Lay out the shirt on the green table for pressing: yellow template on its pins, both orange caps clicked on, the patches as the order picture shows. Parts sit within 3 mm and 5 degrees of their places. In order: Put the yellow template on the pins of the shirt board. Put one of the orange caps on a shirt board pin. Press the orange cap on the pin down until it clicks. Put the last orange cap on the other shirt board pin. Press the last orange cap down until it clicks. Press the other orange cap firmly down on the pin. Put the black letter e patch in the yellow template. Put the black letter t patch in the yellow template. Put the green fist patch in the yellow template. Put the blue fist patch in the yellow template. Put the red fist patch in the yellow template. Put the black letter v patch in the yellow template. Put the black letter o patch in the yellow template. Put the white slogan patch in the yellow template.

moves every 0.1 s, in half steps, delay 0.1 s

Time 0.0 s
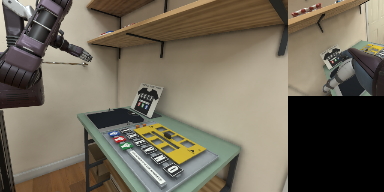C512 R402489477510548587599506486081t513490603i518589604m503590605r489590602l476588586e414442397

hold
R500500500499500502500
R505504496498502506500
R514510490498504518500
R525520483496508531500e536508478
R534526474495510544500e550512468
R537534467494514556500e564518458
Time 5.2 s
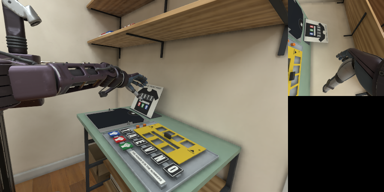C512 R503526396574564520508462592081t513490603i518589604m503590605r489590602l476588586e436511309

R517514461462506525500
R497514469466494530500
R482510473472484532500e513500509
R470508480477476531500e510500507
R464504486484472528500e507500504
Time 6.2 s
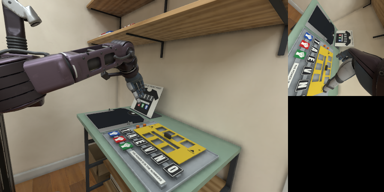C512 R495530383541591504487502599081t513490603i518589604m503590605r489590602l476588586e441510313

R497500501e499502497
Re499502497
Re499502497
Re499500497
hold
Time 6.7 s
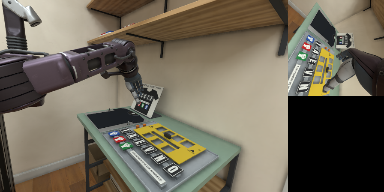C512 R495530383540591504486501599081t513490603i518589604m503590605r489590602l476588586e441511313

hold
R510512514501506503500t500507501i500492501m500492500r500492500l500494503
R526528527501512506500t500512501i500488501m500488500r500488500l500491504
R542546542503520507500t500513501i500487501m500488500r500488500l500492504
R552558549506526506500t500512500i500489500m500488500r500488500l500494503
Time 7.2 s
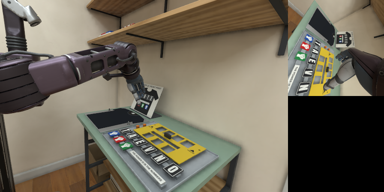C512 R498534386538592503491501600069t513498605i518579606m503581605r490581602l476581589e445512316

R557566555512528503500t500512500i500489500m500488500r500488500l501485502
R559568556517528499500t500512500i500490500m500488500r500488500l501489502
R559570559517528499500t500511500i500490500m500489500r500489500l500488500
R559568559517528499500t500505500i500499500m500499500r500495500l500497500
R559568559515530503500i500495500m500496500r500496500l500497500
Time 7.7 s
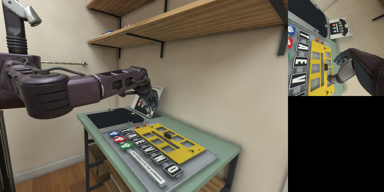C512 R513551400536593505515489598036t513515605i518564606m503564605r490564602l477565592e453520327

R559568556512532508500t500499500i500498500m500499500l500498500
R557562552507530514500t500506499i500494499m500496499
R552556549504530522500t500503500i500499500m500498500e536522579
R547550545502528526500t500507499i500496499m500498500
R543544540500526526500t500499500i500501500
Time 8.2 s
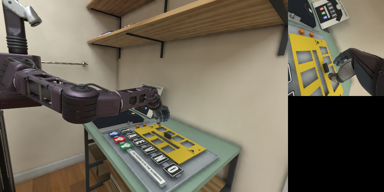C512 R527568413524597503542486590029t513519604i518560605m503561605r490561602l477563592e462527346

R541544537500526526500
R537544534500524526500
R527542525500520522500
R514534514499514516500
R506520506
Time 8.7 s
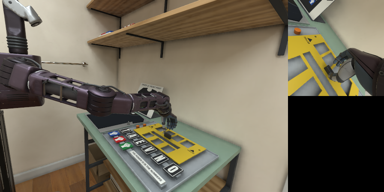C512 R535580421502600500561498580030t513518604i518561605m503560605r490561602l477563592e466530368

hold
hold
R497498501500502500500
R497498501
hold
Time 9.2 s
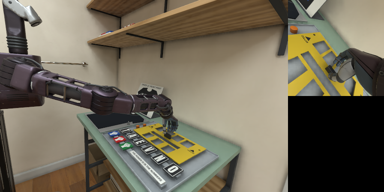C512 R536582422500600500562500578030t513518604i518561605m503560605r490561602l477563592e466530370

hold
hold
hold
R497496498
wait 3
R497504498
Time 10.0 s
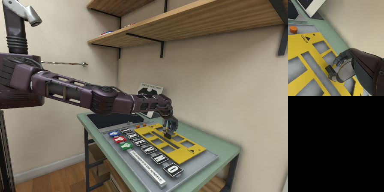C512 R536581421500600500563500578030t513518604i518561605m503560605r490561602l477563592e466530369

R495510497501500498500
R495520497
R496524499
R497524501
R499514502
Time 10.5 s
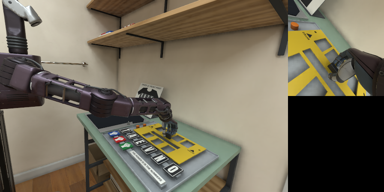C512 R536586421501600500563499578030t513518604i518561605m503560605r490561602l477563592e465533369

R497506501
hold
hold
hold
Rt500504500i500496500m500495500r500495500l500495500
hold
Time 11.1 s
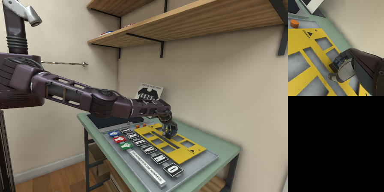C512 R536587421501600500563499578029t513518604i518560605m503559605r490560602l477562592e465533370

Rt500504500i500496500m500495500r500495500l500495500
Rt500504500i500496500m500495500r500495500l500495500
Ri500496500m500495500r500495500l500495500
Rt500503500i500496500m500495500r500495500l500495500
Rt500503500i501500500m500495500r500494500l500495500
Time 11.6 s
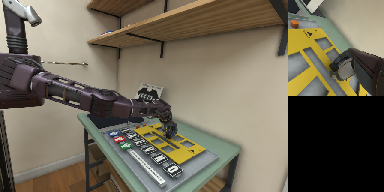C512 R536587421501600500563499578016t513524604i518554605m503551605r490552602l477554592e465533370

Rt500504500i500501500m500495500r500494500l500495500
Rt500504500m500495500r500494500l500494500
Rt500504500m500500499r500494500l500494500
Rt500502499i500498499m500499499r500499500l500498500
Rt500508497i500495498m500497498
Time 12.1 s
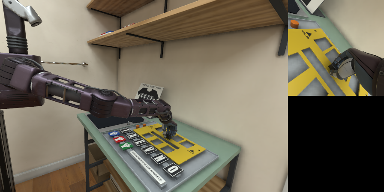C512 R536587421501600500562499578012t513527605i518555605m503548605r489544603l477546592e465533370

Rt501514495i500492498m500494498
Rt501516494i500492498m500494498r500499499
R501492503r500498499
R504484505m501493497r500497499
R504472508i499493498l500499500
R501460506
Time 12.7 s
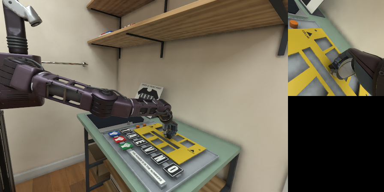C512 R537586421500600500562500578007t513529604i518551604m503548605r489545602l477547592e465532371

R492456509
R475462517
R453472534499500502500
R429482549e500490464
R414490561e500492471
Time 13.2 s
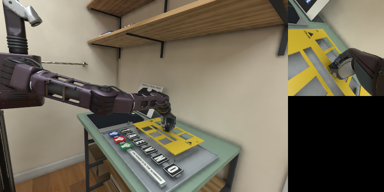C512 R531578426500600500563500578007t514529604i517551605m504547605r489544602l477546592e466529365

R407496568499500502500e498496484
R410496567
R407498568
R408498566499500502500
R408498566
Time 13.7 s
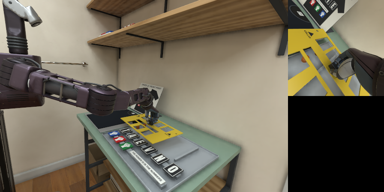C512 R508577443500600499563501578007t514529604i517551605m504547605r489544602l477546592e466530364

R409498569
R410498567499498502500t499515494i500492497r501500500
R408496566e501502546
R409496565499500502500
R411496566499500502500
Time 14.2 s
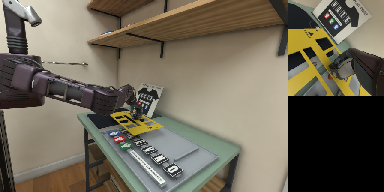C512 R485577459499600498562502578007t513529604i518551604m504547605r490544602l477546592e465531375

R410498567
R410498567499498502500e491498571
R408498566e492474577
R412498564499500502500e490464577
R413498562499500502500e485458581
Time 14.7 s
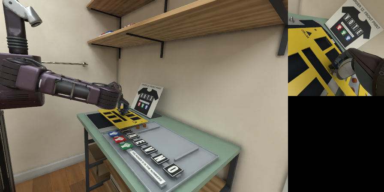C512 R462577476498600497562503579007t513529604i518551604m504547605r490545602l477546592e463529394

R422500556e482458574
R440500544e481468562
R463500526t500515495i500494498r500498499
R483500511
hold
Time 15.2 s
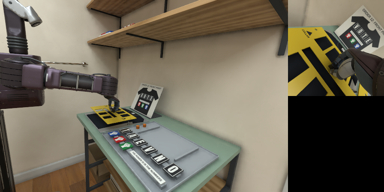C512 R447578487497600497562504579007t513529604i518551604m504547605r490544602l477546592e459523406

hold
hold
R491506506499500502500
R488516511498502503500
R487518513496502502500
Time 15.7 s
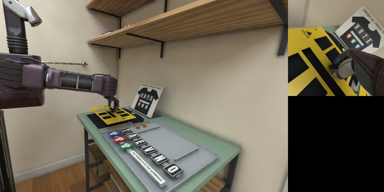C512 R446579487496600497562505578007t513529604i518551604m504547605r490544602l477546592e458525408

R489514509496502502500
R491508506
hold
hold
hold
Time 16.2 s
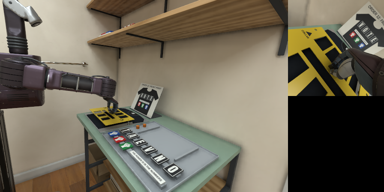C512 R445582489495600495563508578007t513529604i518551604m504547605r490544602l477546592e456526410

R498502499
R500506500
R500508500
R498506499
R496506499
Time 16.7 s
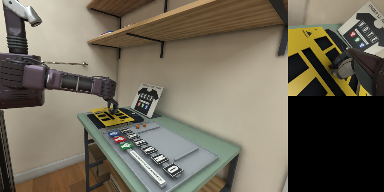C512 R445584489495600495563508578007t513529604i518551604m504547605r490544602l477546592e456527410

R497506501
R497508501
R498508499
R498508499
R498508499
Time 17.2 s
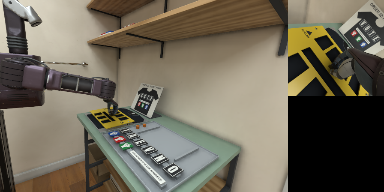C512 R445586489495600495563508578008t513529604i518550604m504547605r490544602l477546592e456529410

R497504501
hold
hold
hold
R497500501
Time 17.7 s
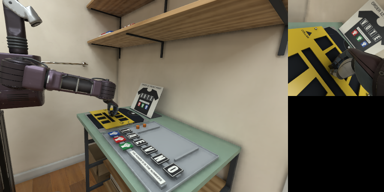C512 R445587489495600495563508578008t513529604i518550604m504547605r490544602l477546592e456529410

R497504501
R498506499
hold
hold
R497498501
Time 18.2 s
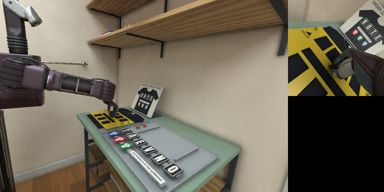C512 R445588489495600495563508578008t513529604i518551604m504547605r490544602l477546592e456530410

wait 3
R498500499t500512496i500495499m500496499r499500500
Rt500504499i500498500m500498500r499500500
R498498499t500499500i500501500m500501500r500501500l500501500
Rt500497500i500503500m500503500r500503500l500504500
Rt500495500i500505500m500505500r501505500l500506500
Rt499488499i500513500m500514499r501513500l500514500
Rt499491500i500509501l500511500
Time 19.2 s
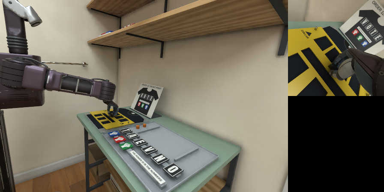C512 R445588489495600495563508578020t513523604i518557605m504553606r490550602l477553592e456530410

Ri500504500m500508499r500509500l500508500
Rm500503500r499507500l500506500
Ri499499500
R497498501
hold
